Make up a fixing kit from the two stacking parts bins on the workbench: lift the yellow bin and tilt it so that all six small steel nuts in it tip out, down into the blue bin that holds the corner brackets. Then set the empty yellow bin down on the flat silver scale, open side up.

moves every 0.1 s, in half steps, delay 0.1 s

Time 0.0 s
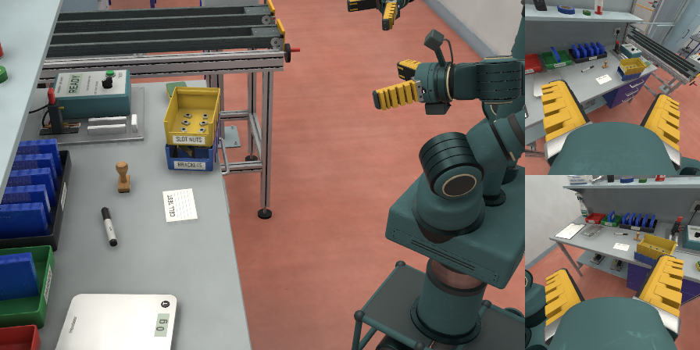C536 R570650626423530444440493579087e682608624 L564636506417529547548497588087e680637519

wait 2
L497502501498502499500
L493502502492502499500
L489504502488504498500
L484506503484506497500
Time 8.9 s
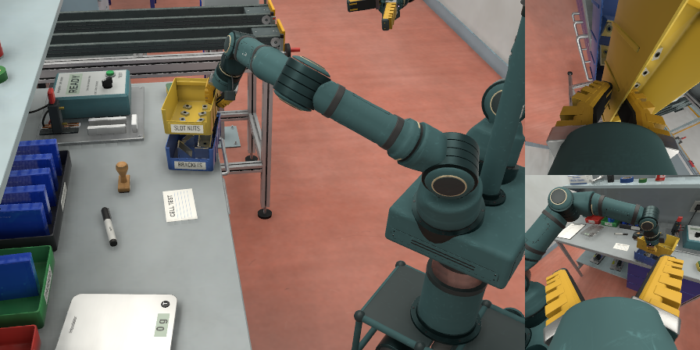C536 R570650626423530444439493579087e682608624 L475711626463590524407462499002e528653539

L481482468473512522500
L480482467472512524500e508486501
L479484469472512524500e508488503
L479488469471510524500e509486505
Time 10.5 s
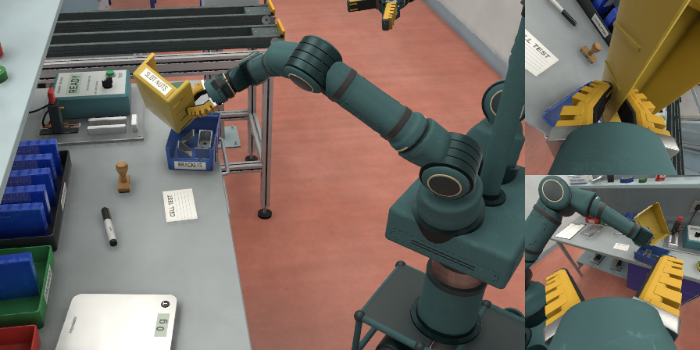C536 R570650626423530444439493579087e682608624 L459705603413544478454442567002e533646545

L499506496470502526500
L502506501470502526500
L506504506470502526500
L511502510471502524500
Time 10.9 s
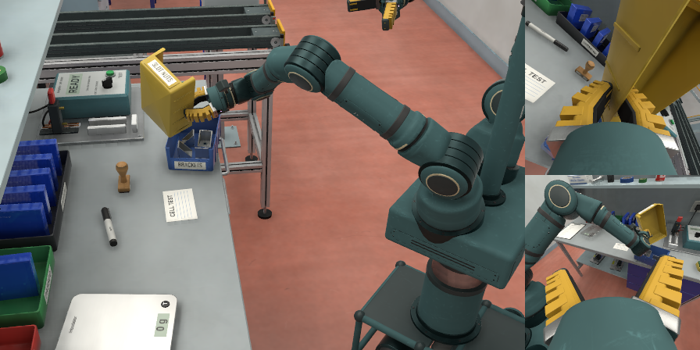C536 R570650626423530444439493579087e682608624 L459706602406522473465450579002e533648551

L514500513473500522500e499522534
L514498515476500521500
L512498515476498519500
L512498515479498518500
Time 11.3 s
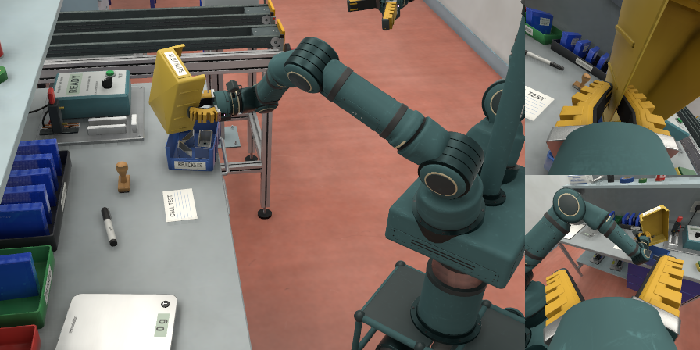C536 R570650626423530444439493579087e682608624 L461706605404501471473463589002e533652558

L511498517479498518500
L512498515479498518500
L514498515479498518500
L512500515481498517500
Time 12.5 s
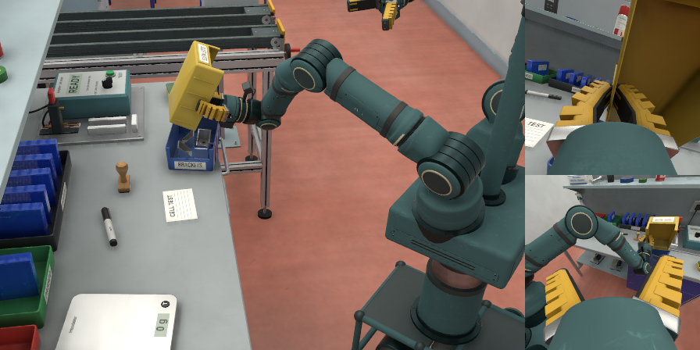C536 R570650626423530444439493579087e682608624 L466706611408470474477485596002e538659572

hold
hold
hold
hold
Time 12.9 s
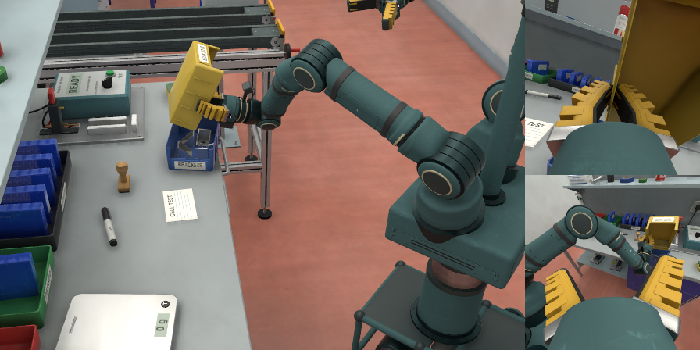C536 R570650626423530444439493579087e682608624 L466706611408470473477485596002e538659572

L500496494508498496500e508488503
L501492485516496491500e513474498
L502486475524494485500e508462482
L500484464529494483500
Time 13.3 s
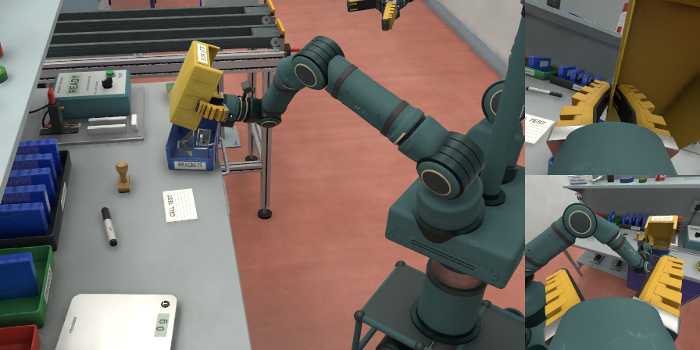C536 R570650626423530444439493579087e682608624 L466705610408475471475481595002e539657572

L498482446534494482500
L497484431534494480500
L493486417532494481500
L491488404532492481500
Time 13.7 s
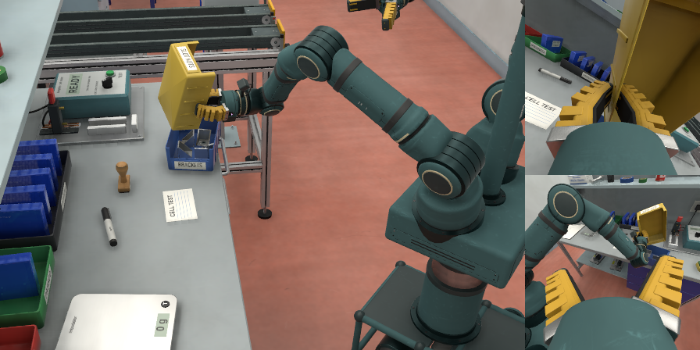C536 R570650626423530444439493579087e682608624 L466702599407495464468464587001e539646562

L490490395532492481500
L490490395530494481500e512452405
L490492395529494483500e516458406
L489492392531494483500
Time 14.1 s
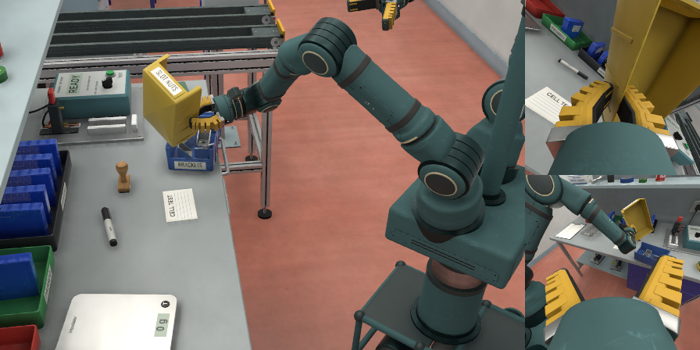C536 R570650626423529444439493579087e682608624 L464700578410517461458451576002e540635543

L489492397529494483500
L492494396529494483500
L490494395529494483500
L489496392529494483500
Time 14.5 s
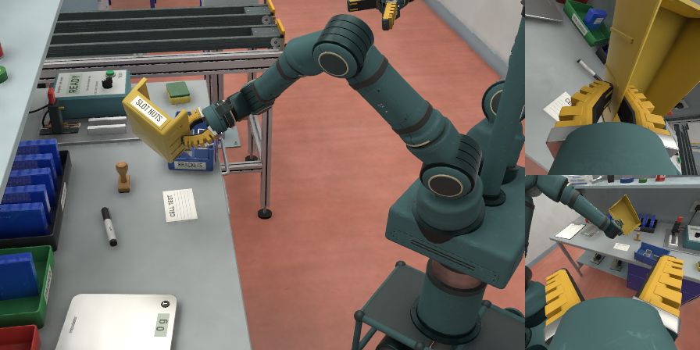C536 R570650626423529444439493579087e682608624 L462699556415537463447442562002e546627525

L489498397529494483500
L489500397529494483500
L489500392529492483500
L489502392529494483500
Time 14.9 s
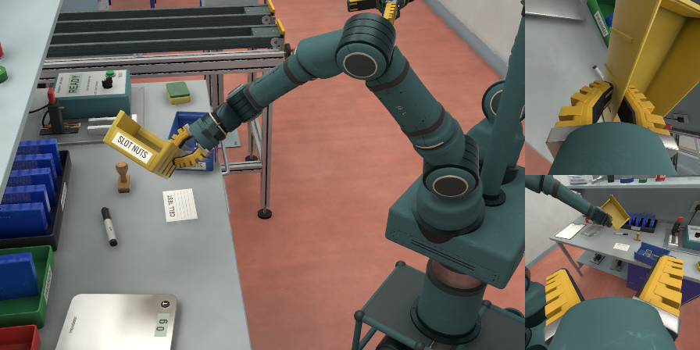C536 R570650626423529444439493579087e682608624 L459699533423556470437438546002e555621512

L488504396529494483500
L488508396529494483500e510504459
L487508402526494486500e503512456
L487510404526494486500e498518453
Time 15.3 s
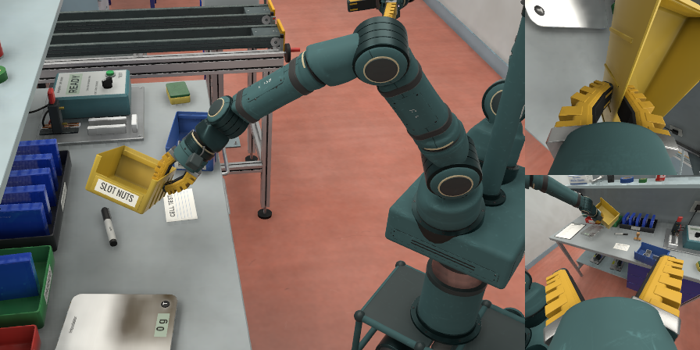C536 R570650626423529444439493579087e682608624 L457700511433572480426439529002e559620504

L486514406526494486500e491528446
L486518402526496486500e488538437
L487526402526496486500
L486532400529494485500
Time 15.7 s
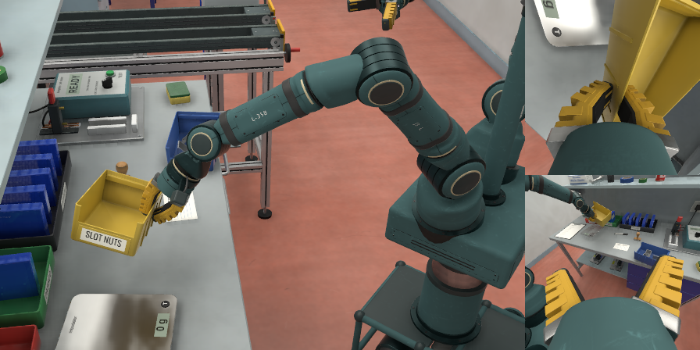C536 R570650626423529444439493579087e682608624 L454703491442581492419444515002e558626492

L486538406529494483500
L487542415529494483500
L490546433531494483500
L492548449531494483500
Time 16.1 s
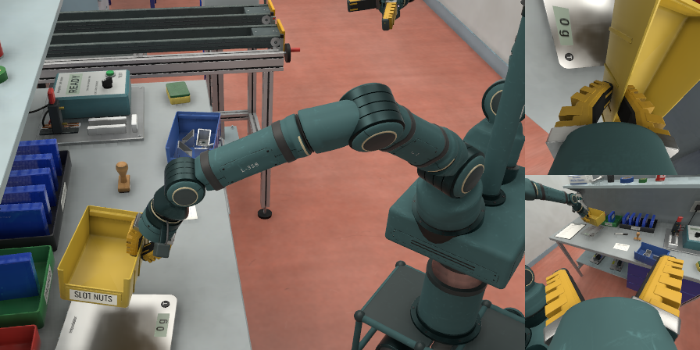C536 R570650626423530444439493579087e682608624 L451711470454588509411454500002e553641477

L494546462524494485500
L495542473516496491500
L496526486510498497500
L500510494
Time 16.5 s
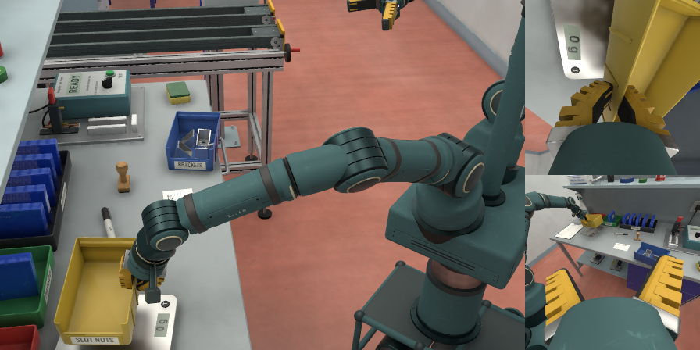C536 R570650626423530444439493579087e682608624 L449721461463590524407465489002e547656471

hold
hold
L499512497492500499500
L496522494485502501500
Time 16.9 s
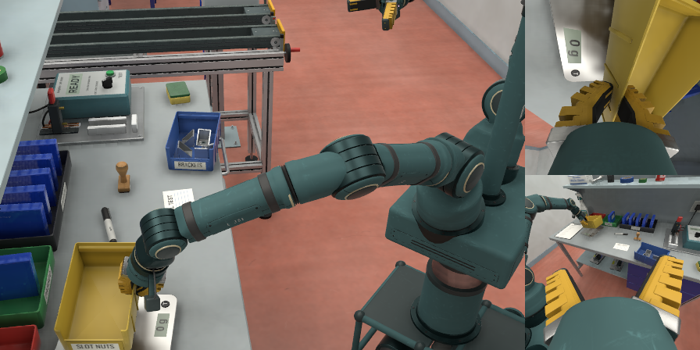C536 R570650626423530444439493579087e682608624 L449723460463589525407465488002e546658470

L494526492480504502500
L497524490478502501500
L498528493484502503500
L499532496490500503500
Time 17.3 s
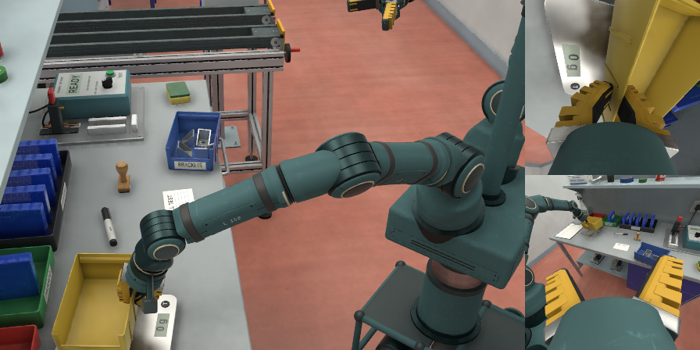C536 R570650626423530444439493579087e682608624 L448728459464592514407464494002e544658472

L501530498
L500518500
L500508500
hold
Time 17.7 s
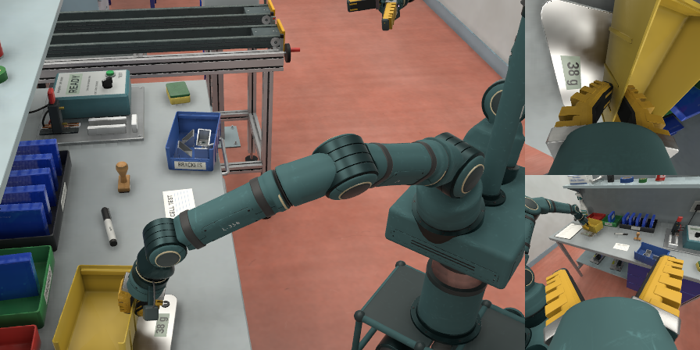C536 R570650626423530444439493579087e682608624 L448734458463592510407463495002e544659472

L500504500
hold
L500506500501502498540
L500504500501502498540
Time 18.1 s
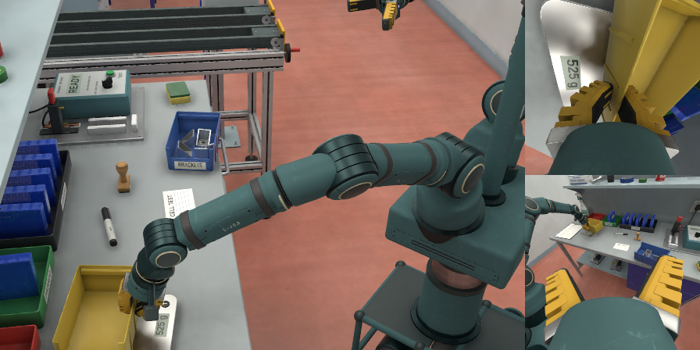C536 R570650626423529444439493579087e682608624 L448734458463592510407463495002e544660472

L500504500500500500540
L500504500500500500540
L500500500500500500525
hold
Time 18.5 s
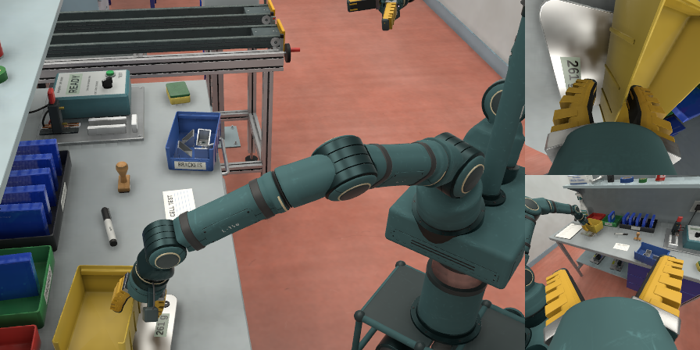C536 R570650626423530444439493579087e682608624 L448735458463592510407463496048e543660472

L502496501
L507474498
L514446496500500500529
L521418495
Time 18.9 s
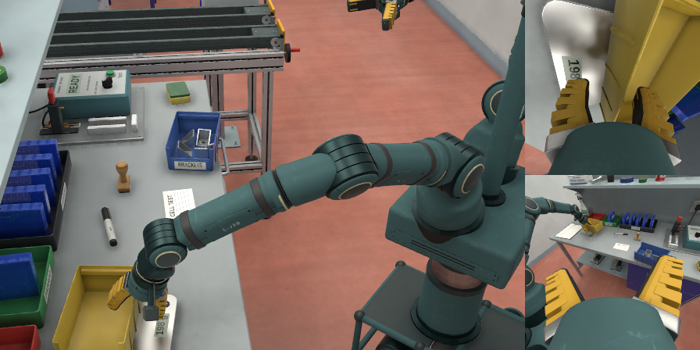C536 R570650626423530444439493579087e682608624 L449733458463592510407464496058e544659472

L526402492
L526398492
L523402493
L516440497
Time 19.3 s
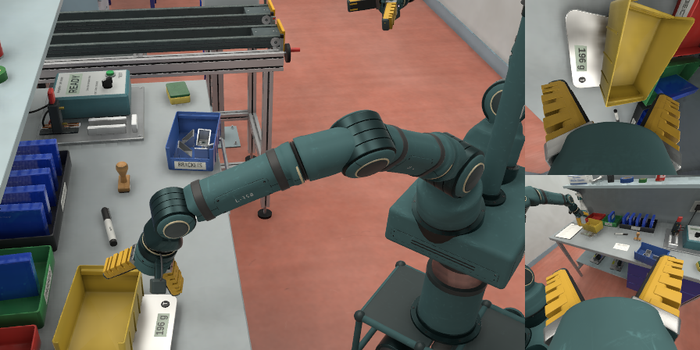C536 R570650626423529444439493579087e682608624 L454713457463592510407463496087e551647473

L507478498
hold
hold
hold
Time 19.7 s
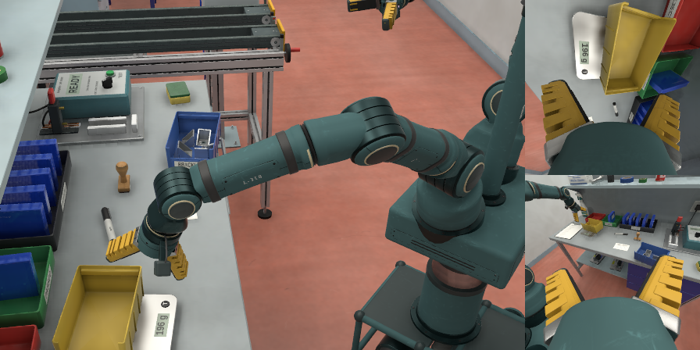C536 R570650626423530444439493579087e682608624 L456705456463592510407463496087e553643474

L500500500
hold
hold
hold
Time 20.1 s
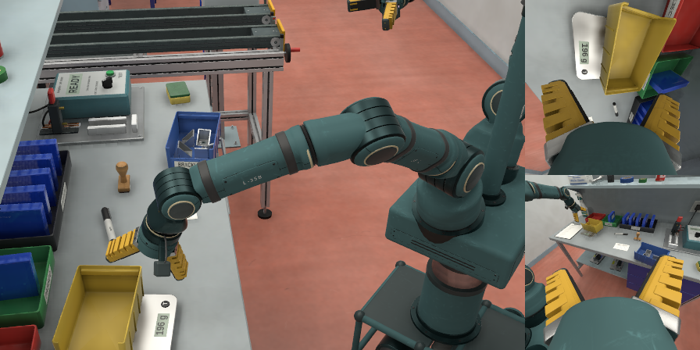C536 R570650626423530444439493579087e682608624 L456705456463592510407463496087e553643474

hold
hold
hold
hold
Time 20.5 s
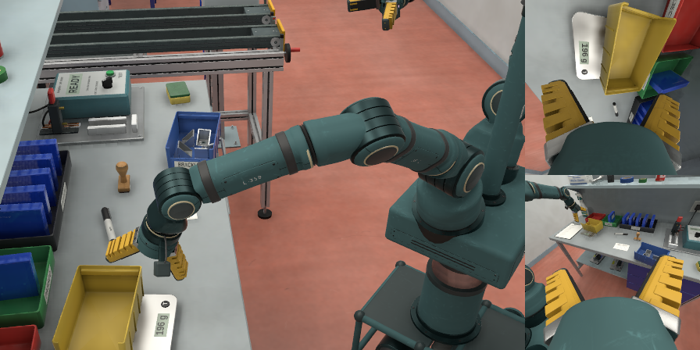C536 R570650626423530444439493579087e682608624 L456705456463592510407463496087e553643474

hold
hold
hold
hold
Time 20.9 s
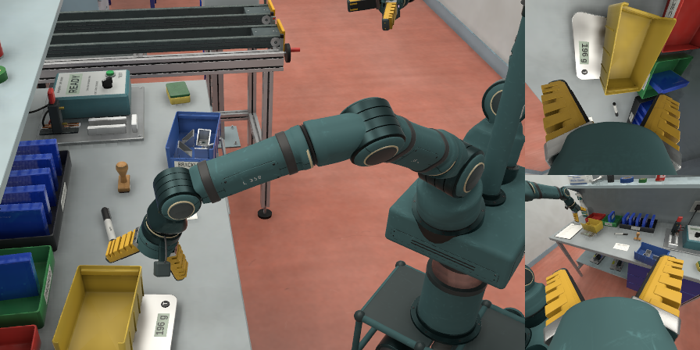C536 R570650626423530444439493579087e682608624 L456705456463592510407463496087e553643474

done
